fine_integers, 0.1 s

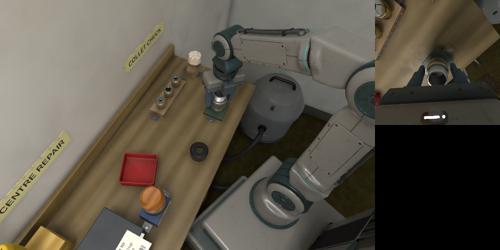R 389 -42 55, 0 0 -100, -38 -92 0, 62. Camera 94 375 695, 38 -37 -85, -66 -75 3
38860,-4163,5475,30813,-6087,23,6225

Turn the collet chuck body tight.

38871,-4162,5467,30697,-6641,21,6225
